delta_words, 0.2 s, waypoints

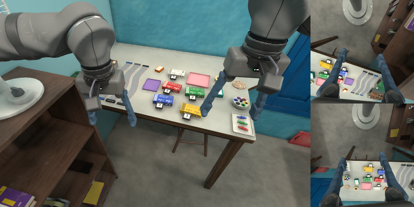R 189 301 273, -1 100 -1, -100 -1 9, 111. L -124 364 298, 0 100 0, -100 0 6, 103. Camera 1429, 0 71 71, 100 0 0

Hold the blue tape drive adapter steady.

R left 4 down 9 away 16 tipnear 2 cw 7 tipleft 3 close 26 L right 6 down 7 away 11 tipaway 2 cw 1 close 23
